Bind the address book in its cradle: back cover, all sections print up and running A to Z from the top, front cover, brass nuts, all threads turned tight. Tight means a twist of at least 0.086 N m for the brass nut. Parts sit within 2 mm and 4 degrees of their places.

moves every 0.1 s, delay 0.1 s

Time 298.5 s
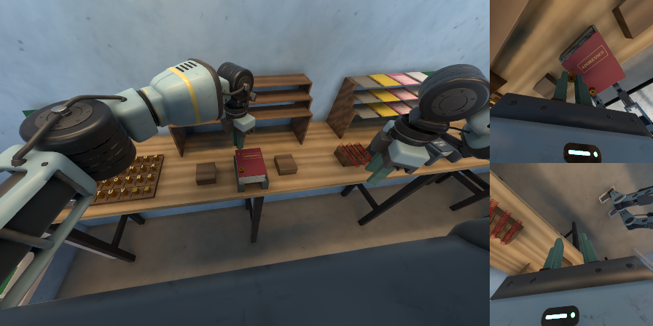C549 R578584315500600500463500407032e636544267 L490598356500600500568500426015e437540300 E492549

hold
L500505500
L500510500
L501513500
L501512501
L500509501
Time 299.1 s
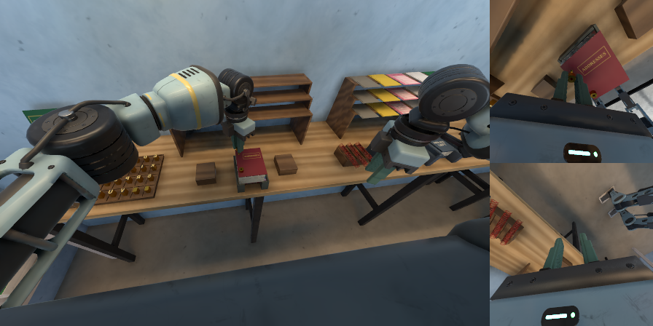C549 R578584315500600500463500407032e636543267 L491602356500600500568500426015e438542300 E492549

L500507500
L500507500
L500506500
L500503500
L500501500
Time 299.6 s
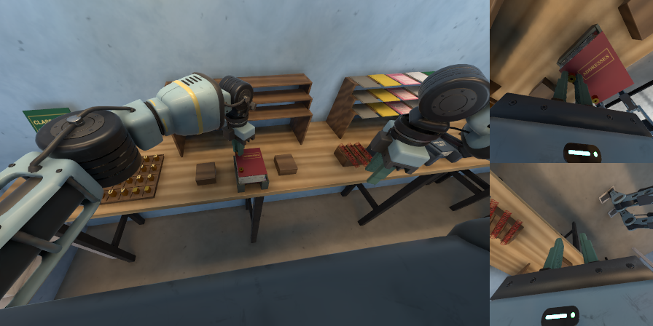C549 R578584315500600500463500407032e636543267 L491606356500600500568500426015e438544300 E492549

hold
hold
L500499500500522500500
L500499500500544500500
L500500500500552500500
L500500500500553500500
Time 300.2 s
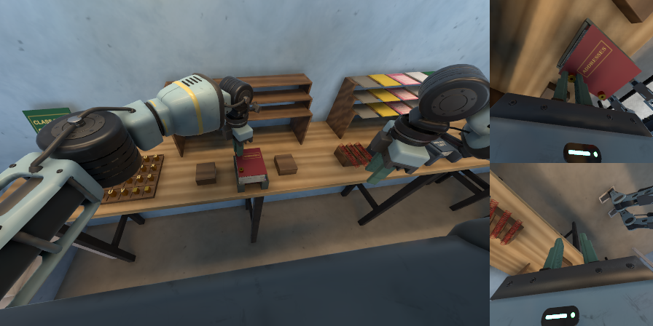C549 R578584315500600500463500407032e636543267 L491606356500600500542500409015e438544300 E492549

L500500499501553500500
L500500499501553500500
L501500500500553500500
L501500500500552500500
L500500500500553500500
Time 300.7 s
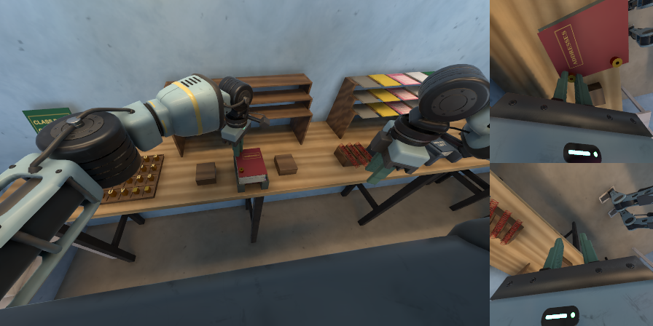C549 R578584315500600500463500407032e636543267 L491606356500600500457500410015e438545300 E492549

L500500499500553500500
L499500500501552500500
L499500500501553500500
L500500500501553500500
L500500500500549501500
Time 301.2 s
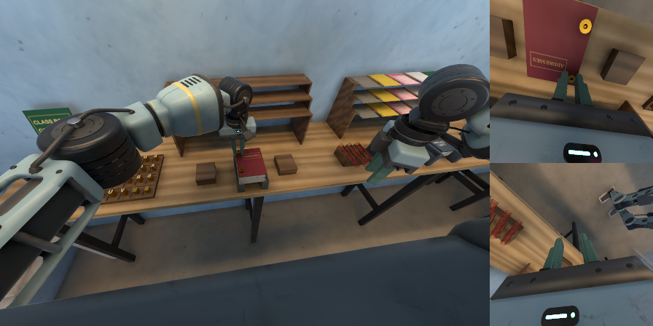C549 R578584315500600500463500407032e636544267 L491606356500600500400500495015e437545300 E492549

L500500500500531500500
L500499500500511500500
hold
hold
L499500500500477500510
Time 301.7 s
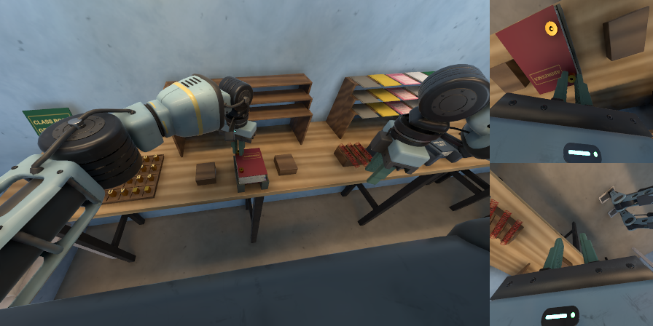C549 R578584315500600500463500407032e636543267 L491606356500600500409500541014e438545300 E492549

L499500500500454500500
L500500500500445500500
L500500500500445500500
L500500500500444500500
L500500500499444500500
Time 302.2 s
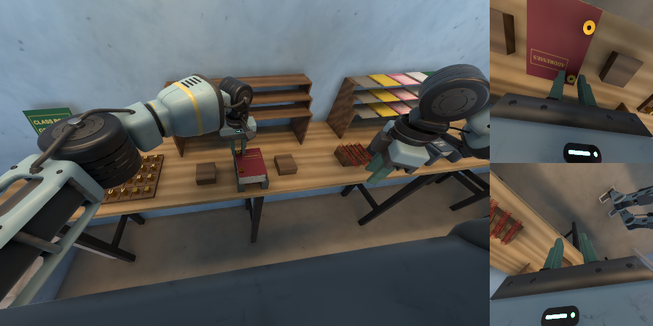C549 R578584315500600500463500407032e636543267 L491606356500600500405500469024e438545300 E492549

L500500500499444499500e500496500
L500500500500443499500
R500500500 L500499500500444500500
L500500500500444500500
L500500500500443500500
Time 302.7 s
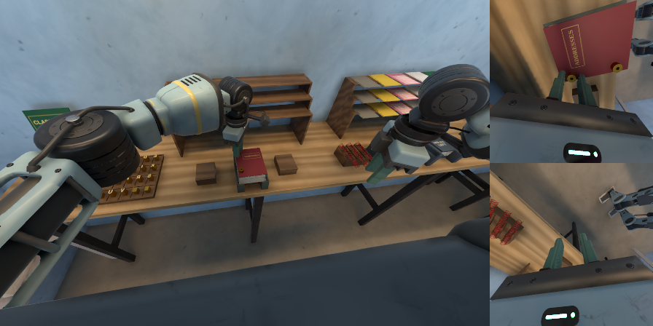C549 R578584315500600500463500407032e636543267 L490606356500600500479500402024e438544300 E492549

L500500500500444500500
L500500500500445499500
L501501500500444499500
L500500500499444500500
L500500500499444500500
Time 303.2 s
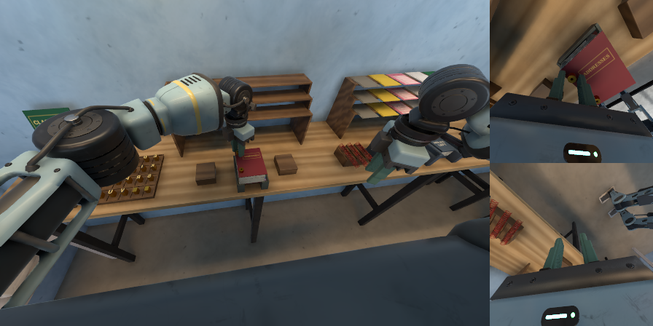C549 R578584315500600500463500407032e636543267 L491606356500600500574500433024e438544300 E492549

L500500500500444500500
L500500500500444500500
L500500500500444500500
L500500500500444500500
L500501500500444500500
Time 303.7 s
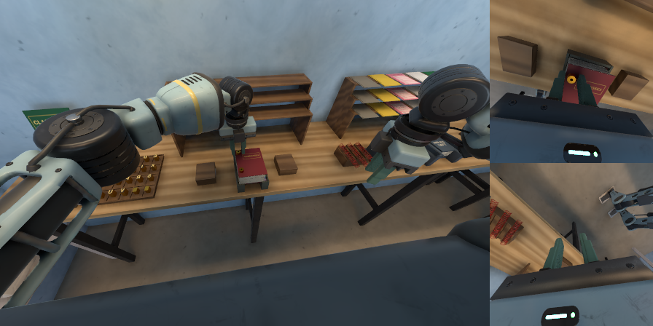C549 R578584315500600500463500407032e636543267 L490606356500600500595500530024e438543300 E492549

L500500500500444499500
L500500500499445499500
L500500500499443500500
L500501500499443500500
L501500500500452500476
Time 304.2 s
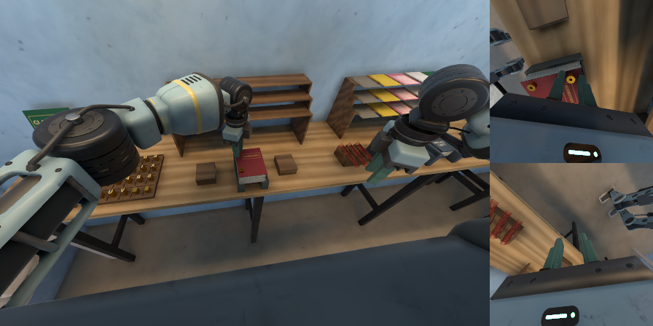C549 R578584315500600500463500407032e636543267 L491606356500600500523500597024e438543300 E492549

L500500500500490500500
L500500499500532500500
L500500500500552500500
L500500500500556500500
L500500500501556500500
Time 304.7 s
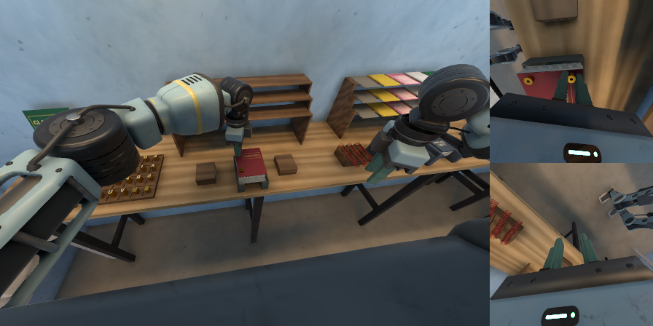C549 R578584315500600500463500407032e636543267 L491606356500600500526500596014e438543300 E492549

L500500500501556500500
L500500500501557500500
L500500500501556500500
L500500500500556500500
L500500500500556500500
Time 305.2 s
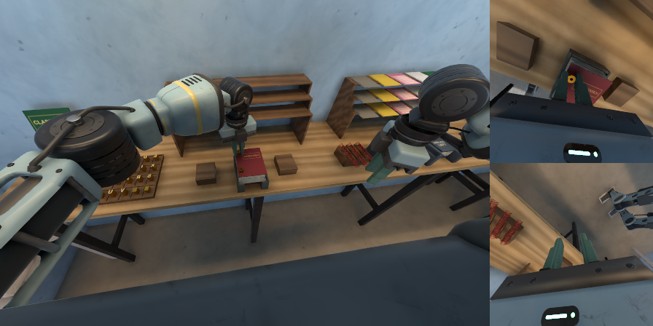C549 R578584315500600500463500407032e636543267 L491606356500600500596500526014e438544300 E492549

L500500500501557500500
L500500500501557500500
L500500500501556500500
L500500500500556500500
L500500500500556500500
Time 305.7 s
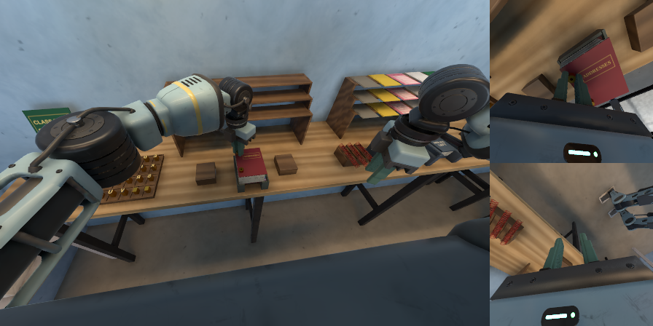C549 R578584315500600500463500407032e636543267 L491606356500600500571500430014e438544300 E492549

L500500500501557500500
L500500500501556500500
L500500500501557501500
L500500500501556501500
L500500500500556500500
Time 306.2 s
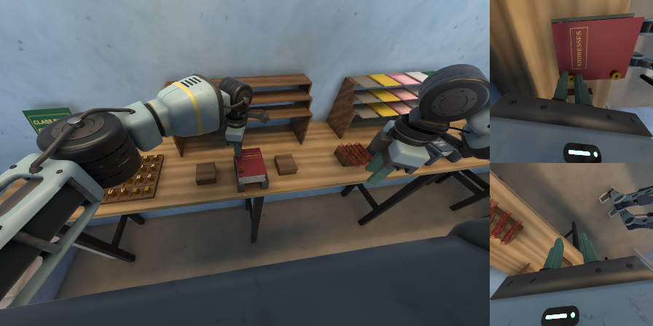C549 R578584315500600500463500407032e636543267 L490606356500600500475500403014e438545300 E492549

L500500500500556500500
L500500500500556500500
L500500499501556500500
L500500499501557500500
L500500500500556500500
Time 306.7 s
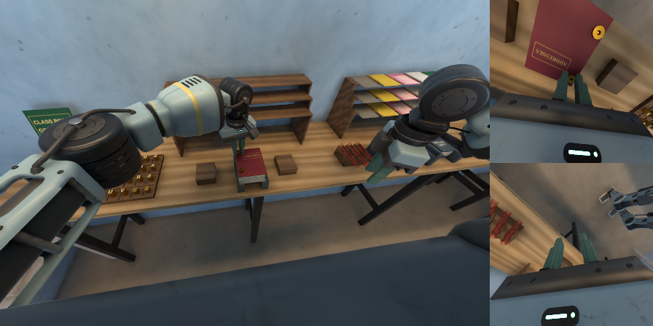C549 R578584315500600500463500407032e636543267 L491606356500600500407500462014e438545300 E492549

L500500500500552500500
L500500500500533500500
L500500500500513500500
hold
hold
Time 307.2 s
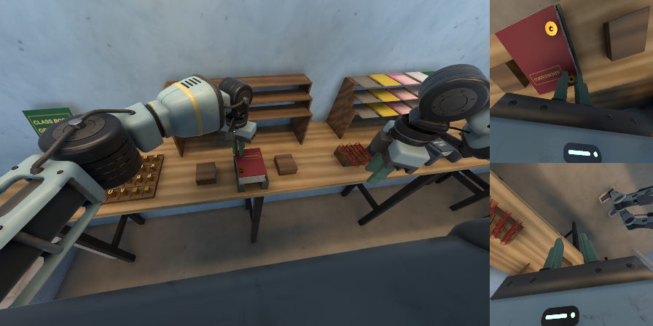C549 R578584315500600500463500407032e636543267 L491606356500600500409501541014e438545300 E492549

L500500500500476500510
L500500500500453500500
L500500500500445500500
L500500500500445500500
L500500500500443500500
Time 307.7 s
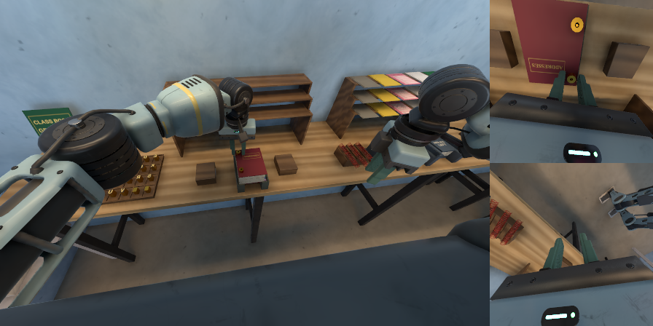C549 R578584315500600500463500407032e636543267 L491606356500600500401500490024e438545300 E492549

L500500500499443500500e501496499
L500500500499443499500
L500500501500444499500
L500500500500444500500
L500500500500444500500
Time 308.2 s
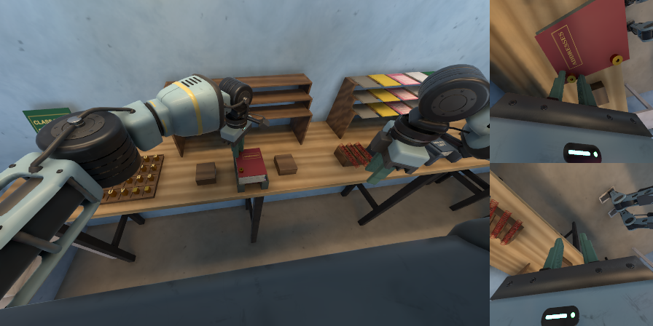C549 R578584315500600500463500407032e635544267 L491606356500600500450500413024e438544300 E492549

L500500500500444500500
L500500500500443500500
L500499500499444500500
L500500500499444500500
L500500500500444500500
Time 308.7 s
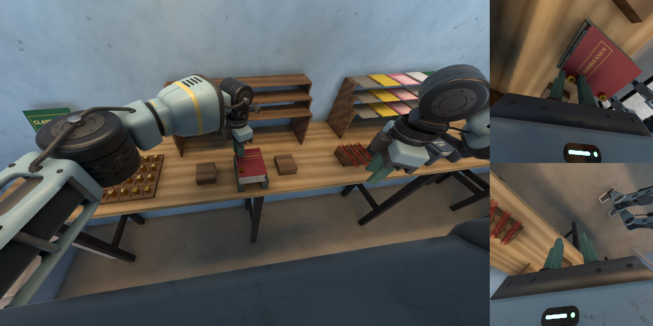C549 R578584315500600500463500407032e636544267 L491606356500600500550500413024e438544300 E492549

L500500500500444500500
L500500500500444499500
L500500500500443499500
L500500500500444500500
L500500500499444500500
